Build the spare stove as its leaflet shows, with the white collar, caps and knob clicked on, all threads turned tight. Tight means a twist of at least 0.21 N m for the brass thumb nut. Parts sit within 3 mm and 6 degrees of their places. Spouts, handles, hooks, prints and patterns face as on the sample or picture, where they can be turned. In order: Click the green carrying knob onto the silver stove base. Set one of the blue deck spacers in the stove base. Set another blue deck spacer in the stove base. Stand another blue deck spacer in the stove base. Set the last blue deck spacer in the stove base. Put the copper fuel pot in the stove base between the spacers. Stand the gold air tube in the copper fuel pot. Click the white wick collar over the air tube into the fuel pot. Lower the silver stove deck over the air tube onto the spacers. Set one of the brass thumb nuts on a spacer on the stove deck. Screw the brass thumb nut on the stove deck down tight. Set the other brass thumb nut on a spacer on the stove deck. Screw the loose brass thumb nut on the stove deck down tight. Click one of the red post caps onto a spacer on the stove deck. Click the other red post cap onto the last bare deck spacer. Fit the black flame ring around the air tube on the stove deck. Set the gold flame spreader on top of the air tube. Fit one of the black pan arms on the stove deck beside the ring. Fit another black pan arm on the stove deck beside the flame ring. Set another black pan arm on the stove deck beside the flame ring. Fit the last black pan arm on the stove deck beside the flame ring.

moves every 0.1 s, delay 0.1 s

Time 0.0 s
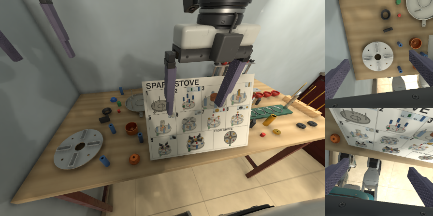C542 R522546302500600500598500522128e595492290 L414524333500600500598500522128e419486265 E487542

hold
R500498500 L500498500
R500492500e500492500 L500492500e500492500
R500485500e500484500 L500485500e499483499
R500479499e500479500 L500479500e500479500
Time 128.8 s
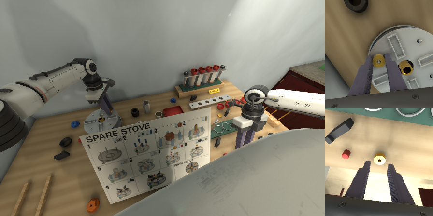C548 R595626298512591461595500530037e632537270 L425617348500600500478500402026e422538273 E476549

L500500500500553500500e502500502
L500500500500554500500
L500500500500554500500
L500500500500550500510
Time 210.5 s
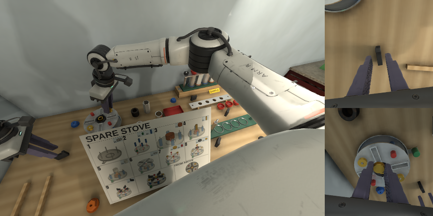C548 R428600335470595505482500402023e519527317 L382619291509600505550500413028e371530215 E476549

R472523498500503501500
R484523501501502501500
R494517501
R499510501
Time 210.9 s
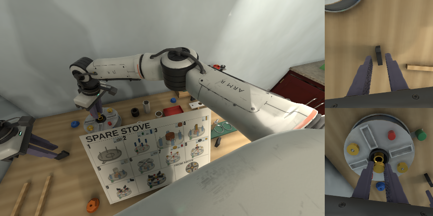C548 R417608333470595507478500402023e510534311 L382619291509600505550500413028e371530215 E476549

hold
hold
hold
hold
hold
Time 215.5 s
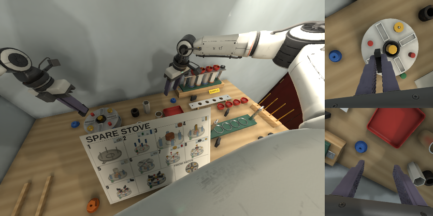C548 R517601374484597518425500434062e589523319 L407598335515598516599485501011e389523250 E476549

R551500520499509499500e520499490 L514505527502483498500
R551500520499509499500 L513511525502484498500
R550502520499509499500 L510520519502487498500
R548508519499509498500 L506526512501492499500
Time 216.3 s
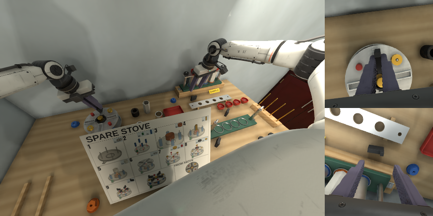C548 R555612389490598518412499453062e600529314 L413610347512597523594481528011e396529259 E476549

R504523502
R500514501
R499506500
hold
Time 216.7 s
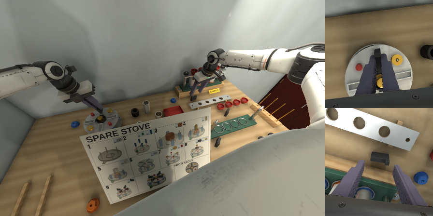C548 R556619389490598518411500454062e599532315 L413610347512597523594481527011e397529259 E476549

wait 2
R500500500
L500501500
L500503500500500499500
L500505500
L500505500
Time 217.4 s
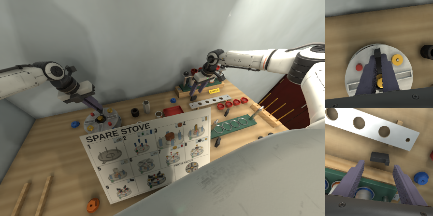C548 R556619389490598518411500453062e599532315 L413611347513596523594481527011e397530259 E476549

L500503499
L499502498
R500504500 L498502497
R499510500500501500500 L498503496
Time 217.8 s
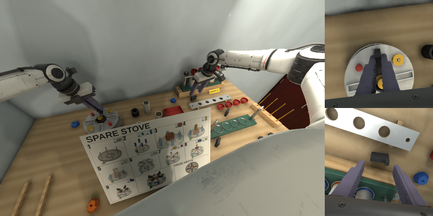C548 R556619389490598518411500454062e599532315 L413612347513596523594480527011e396531258 E476549

R499516500 L499503497498499503500
R500520500 L499504498494499507500
R500519500 L500505500491500510500
R500516500 L501506501490500511500
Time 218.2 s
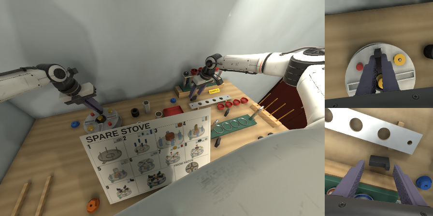C548 R555627389490598518411500454062e597535316 L413613347507598518595488529011e401530263 E476549

R500510500 L502504501493500509500
hold
hold
hold
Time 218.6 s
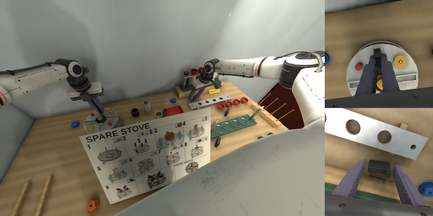C548 R555630389490598518411500454062e596536316 L414614347497599511596500530011e408531267 E476549

hold
R500500500500500500460 L500500500500500500510
R500500500500500500460
R500500500500500500460
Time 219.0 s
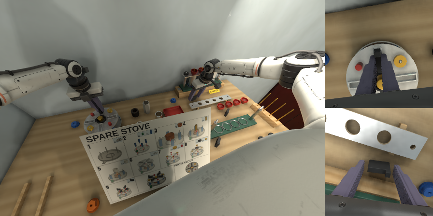C548 R555630389490598519411500454056e597536316 L414614347497599511596500530017e408531267 E476549

R500500500500500500460
R500500500500500500490
R500500500500500500490
R500497500500500500490 L500497500
R500490500 L500491500
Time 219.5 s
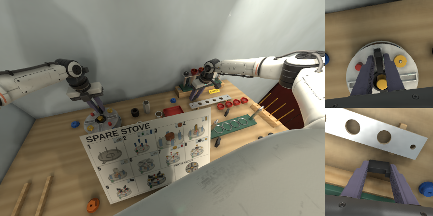C548 R555630389490598518411500454045e597536316 L414614347497599511596500529021e408530267 E476549

R500478500 L496481498
R500465500e505483496 L491471495499500500500
R498455498 L481470488498500500539
R494449497500499500500 L467479479498500499500
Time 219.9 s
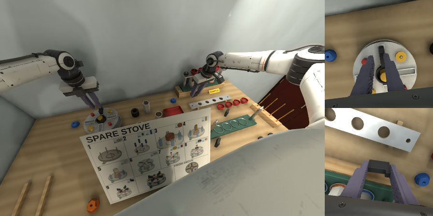C548 R555616389490598519411500454045e599530314 L409604344497600509596500530021e404525264 E476549

R485453492500495499500 L457489474498500499500e473490478
R471461486501491500500 L454495473497500499500
R461474481501488500500 L455497473497500499500
R454488478502486500500 L455498473497500499500
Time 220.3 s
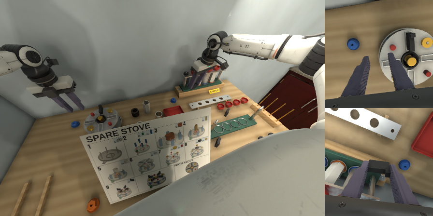C548 R544598383488597519417501444045e600524313 L390600333499600506596499530060e392522254 E476549

R450496476502485501500e488494507 L455499473497500500500
R450500475501485501500e487495507 L455499473497500500500
R451500475501485502500e485496508 L459498476497500500500
R450500475502485502500 L467498480
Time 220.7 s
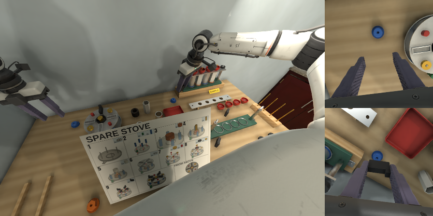C548 R522598372483597519432502426045e594522317 L370599321500600502596500529060e386523247 E476549

R450500475502485502500 L476499485498500500500
R450500475502485502500 L484500490
R451500475501485501500 L492500495
R450499475501485502500e471497510 L497500498
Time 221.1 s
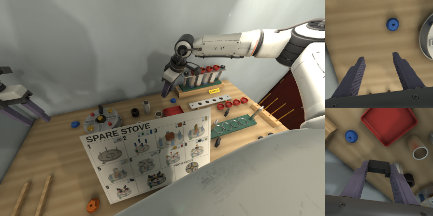C548 R500597361477596517451503413045e584522321 L363599316500600500596500529060e384524244 E476549

R450500475501485502500e469496509
R451500475502485502500
R451500474501485502500
R451499474501485502500
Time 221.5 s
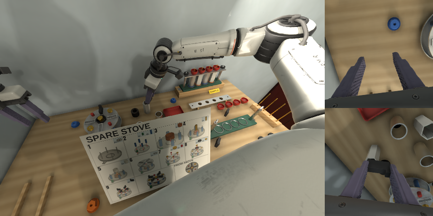C548 R477598350471595512473504404045e569521325 L363599316500600500596500529060e384524244 E476549

R450499475501485503500
R450499474501485503500
R451500474501486502500e461501499
R451499475501486502500 Le501497501
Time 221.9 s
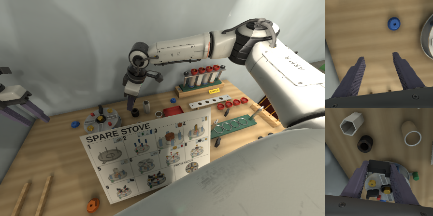C548 R455597338466594507495505400045e552522326 L363598316499600500596500529060e384524244 E476549

R451499475501485503500
R451500474501485503500
R453504475500486503500
R455509477500487503500
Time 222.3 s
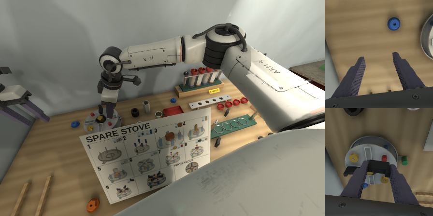C548 R434598327463593499517506402045e533526323 L363599316500600500596500529060e384523245 E476549

R464517481501489502500
R476524487501493502500
R488524493500496502500
R496517498
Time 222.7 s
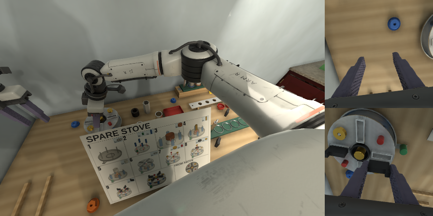C548 R422607321461592494529507405045e523533319 L363599316500600500596500529060e384523245 E476549

R499509500
R500504500
hold
hold
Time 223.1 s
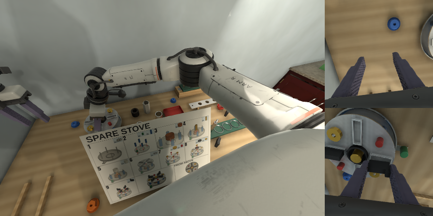C548 R422610320460592494529507405045e522535319 L363599316500600500596500529060e384523245 E476549

R501502500
R501504500500500499500
R500504500
R500504500
R502503500
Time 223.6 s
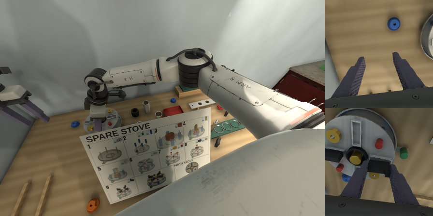C548 R422611321461592494530507405045e522536318 L363599316500600500596500529060e384523245 E476549

R504502499
R504502498
R504502499
R503503500500500494500
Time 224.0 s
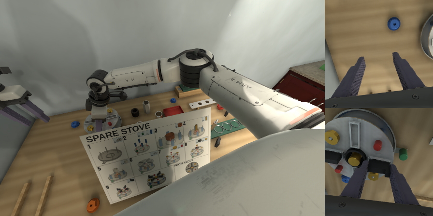C548 R423612320460592495529507405045e523536319 L363599316500600500596500529060e384523245 E476549

R501505500500500487500
R499506501500500485500
R499505501500500487500
R499502501500500492500
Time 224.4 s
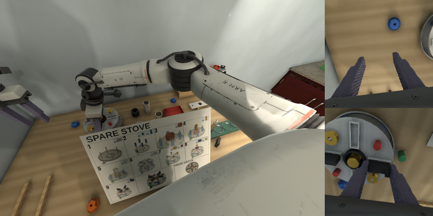C548 R422613320476597494530501404045e510536311 L363599316500600500596500529060e384523245 E476549

hold
hold
hold
R500500500500500500510
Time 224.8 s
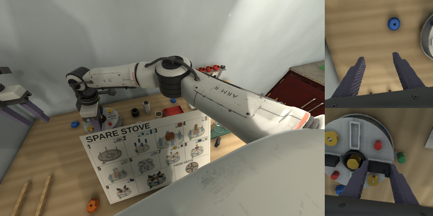C548 R422614320480598494529500404045e508536309 L363599316500600500596500529060e384523245 E476549

hold
hold
hold
hold
hold
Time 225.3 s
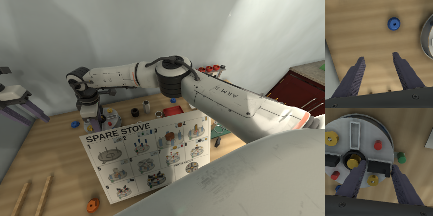C548 R422614320480598494529500404055e508536309 L363599316500600500596500529060e384523245 E476549

R500496500
R500490500
R505482501
R512472502500501499500
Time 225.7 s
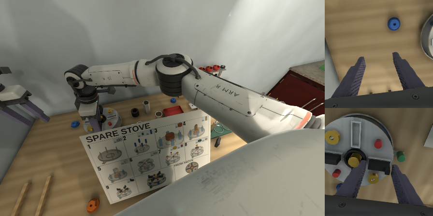C548 R423609320480598494530500404055e509534310 L363599316500600500596500529060e384523245 E476549

R525472505500504498500
R541482509501506497500
R551492511501507497500
R554498511500508496500
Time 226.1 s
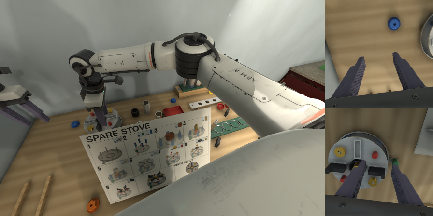C548 R439601324483598497522501402055e524525319 L363599316500600500596500529060e384523245 E476549

R554501511500508496500
R554501511500508496500e543490512
R555501511500508495500e543489508
R555501511499508495500e542493506
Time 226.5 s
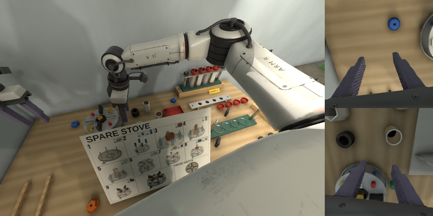C548 R462601329488599500509501400055e544521325 L363599316500600500596500529060e384523245 E476549

R554501511499508496500e543493503
R554501511500507496500e544493500
R555500511500507495500
R554500511499508495500
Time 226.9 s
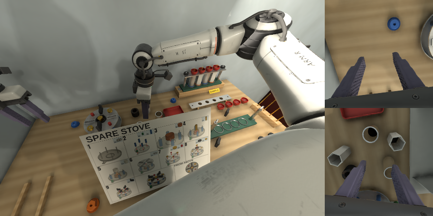C548 R487601334494600501498501400055e564518325 L363599316500600500596500529060e384523245 E476549

R554500511499508496500
R554500510500508496500
R554500510499508495500
R554500510499508495500
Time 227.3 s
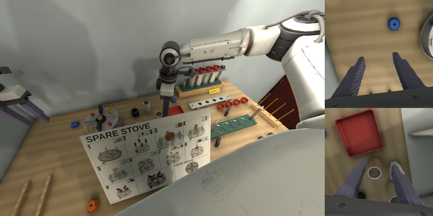C548 R511601338499600500485500401055e583519321 L363599316500600500596500529060e384523245 E476549

R553500511499508496500e536502485
R554500510499507496500e534501483
R554500510499507496500
R554500510499508496500
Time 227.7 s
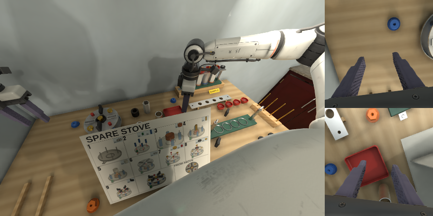C548 R535601343504600498474500403055e599520313 L363599316500600500596500529060e384523245 E476549

R553500511499508496500
R553500510499508496500
R554500510499508496500
R554500510499508495500
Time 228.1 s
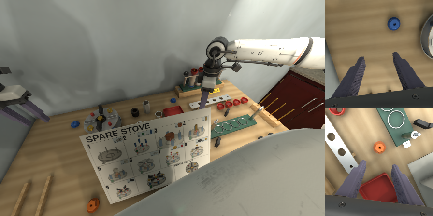C548 R559601347509600496462500407055e611525304 L363599316500600500596500529060e384523245 E476549

R553500510499508495500
R553500510498508496500e514505485
R553501510498507497500e511503487
R552504510499507496500
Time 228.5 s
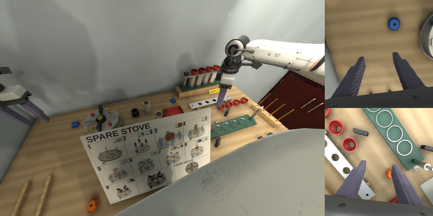C548 R582601352513599492451499413055e618527297 L363599316500600500596500529060e384523245 E476549

R548512509499507496500
R540523507499506497500
R528531505499504498500
R516533503500502498500
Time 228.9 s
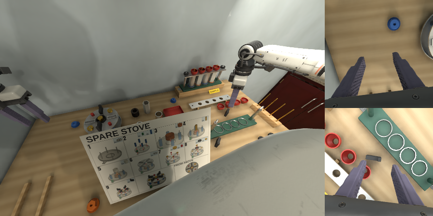C548 R600610355516598488444499417055e619530296 L363599316500600500596500529060e384523245 E476549

R506527502500501499500
R502518501
R500510500
hold
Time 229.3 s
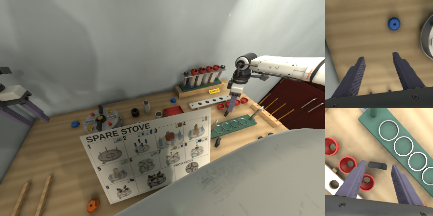C548 R602619355517598488443500418055e618531297 L363599316500600500596500529060e384523244 E476549

hold
hold
R500506501
R500513502
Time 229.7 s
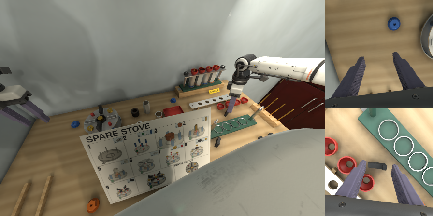C548 R602620355517598488443500418055e618531298 L363599316500600500596500529060e384523245 E476549

R500519501
R500521500
R500518500501500500500
R499513500
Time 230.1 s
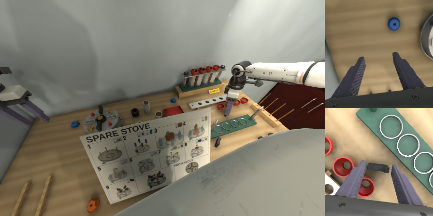C548 R602629356517598488443500418055e616533300 L363599316500600500596500529060e384523244 E476549

R500507500
hold
hold
hold
R500499500500500500460
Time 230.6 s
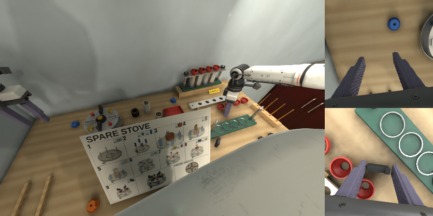C548 R602630356517598489443500418055e616533300 L363599316500600500596500529060e384523245 E476549

R500499500500500500460
R500500500500500500460
hold
R500500500500500500460
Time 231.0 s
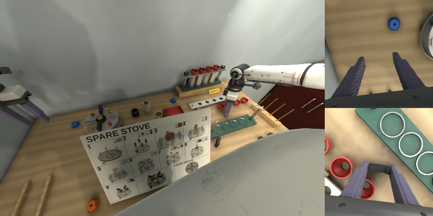C548 R602630356517598489443501418045e616533300 L363599316500600500596500529060e384523245 E476549

R500500500500500500490
R500497500500500500490
R500491500500500500490
R500479500
R499466500
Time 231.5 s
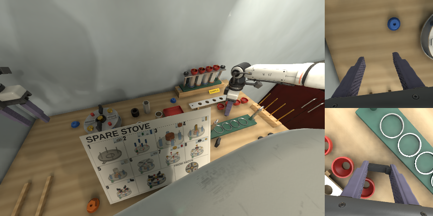C549 R602626355517598489443501418045e617532298 L363599316500600500596500529060e384523244 E476549

R498455500499499500500
R495450500499498500500
R486453501499494499500
R474461502499489498500
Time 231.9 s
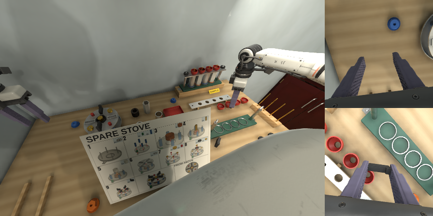C548 R599605356517598489447500415045e619530296 L363599316500600500596500529060e384523245 E476549

R463473503500485498500
R458487503500483499500
R457497503499482499500e482491519
R456501503499481499500e479488520
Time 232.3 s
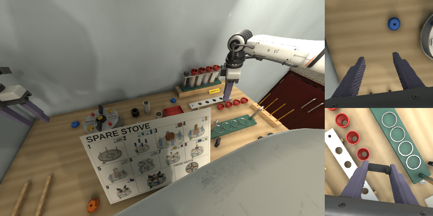C548 R581598357522597494470501405045e613526303 L363599316500600500596500529060e384523245 E476549

R456500504500481499500e479492519
R456499503501482499500e478494518
R456500503501482499500e476494518
R455500503500481499500e473492518
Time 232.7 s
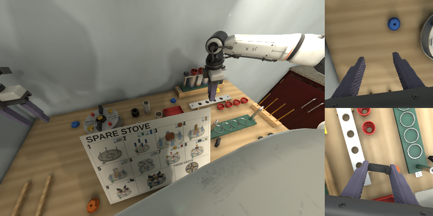C548 R561597359526597502498502400045e603522311 L363599316500600500596500529060e384523245 E476549

R455500503500482499500e472493517
R456500502501482499500
R456500502501482500500
R456500501501482500500
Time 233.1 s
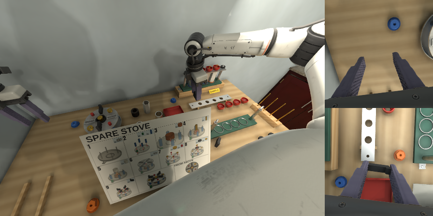C548 R542597360526596510527503404045e590520319 L363598316500600500596500529060e384523244 E476549

R456499500501481499500
R456500498501481499500
R456500498501482499500
R456499497501482500500
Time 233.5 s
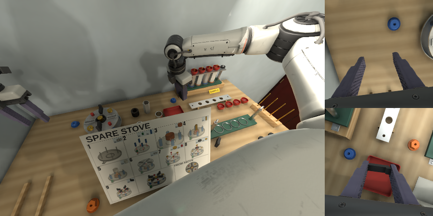C548 R522597359524595518553503415045e576519323 L363598316500600500596500529060e384523245 E476549

R455499496501481500500e470495505
R455500495502481500500
R456500494502482500500
R456500493501482500500
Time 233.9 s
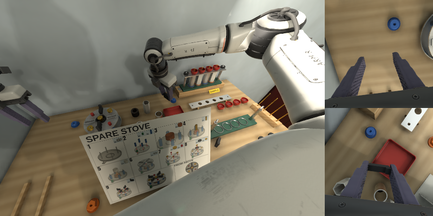C548 R502597357518595526575504434045e562518325 L363598316500600500596500529060e384523245 E476549

R456499492502482500500
R455499491502481500500
R455500490502481500500
R456500489501482500500
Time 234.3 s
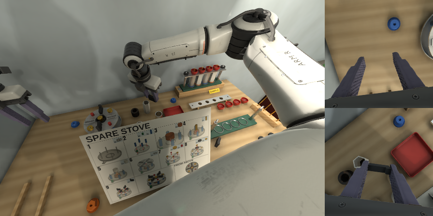C548 R482597353510594533591505458045e549518325 L363598316500600500596500529060e384523245 E476549

R456500488501482500500
R456499488502481501500
R456499487502481501500
R455500487502481501500
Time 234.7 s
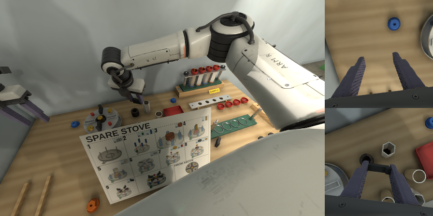C548 R462597347500593536599505485045e536519323 L363598316500600500596500529060e384523245 E476549

R455500487501482501500
R455500487501482501500
R457503487502482501500
R459509487502482501500
